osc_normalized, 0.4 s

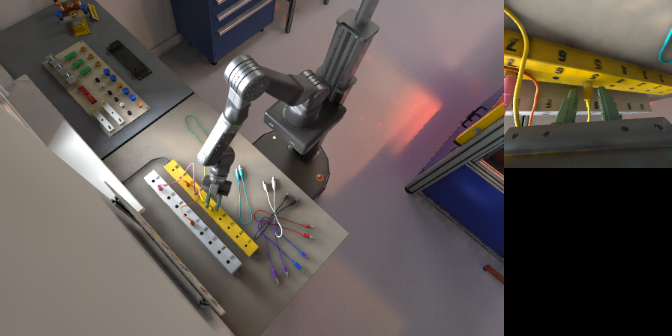R 623 26 60, 62 35 -71, -49 87 0, 31. Base. Camera 808 355 1302, -31 -25 -92, -71 71 5

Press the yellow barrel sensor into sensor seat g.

[-0.210, -0.121, 0.387, 0.028, 0.004, 0.006, 0.44, 0.000, 0.000, 0.000]
